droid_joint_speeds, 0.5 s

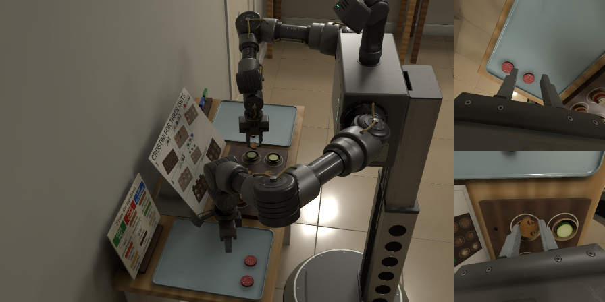R joints 92 19 -114 119 -69 -9 91, 412 -143 75, 0 0 -100, -99 -11 0, 33. L joints 106 56 -121 114 -71 1 -19, 452 396 135, 0 0 -100, 25 -97 0, 42. Torso joints 861. Base. Camera 275 1379 1346, 12 -75 -65, -99 -12 -5

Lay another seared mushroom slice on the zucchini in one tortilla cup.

[-0.11, -0.10, 0.01, -0.19, 0.02, -0.04, 0.22, 0.71, 0.00, 0.01, 0.00, -0.01, 0.00, 0.00, -0.01, 0.62, 0.000, 0.000, 0.000, 0.000]
